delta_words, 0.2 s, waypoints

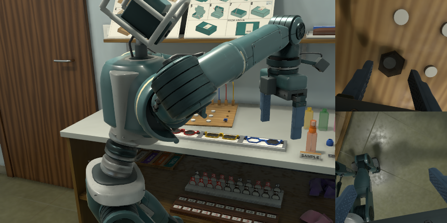R 241 278 720, 0 100 0, 27 0 -96, 110. L 137 514 1681, 0 100 0, -27 0 -96, 54. Base. Camera 1365, -1 31 95, 100 5 0

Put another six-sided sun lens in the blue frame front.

L right 1 down 11 tipaway 0 B500500500
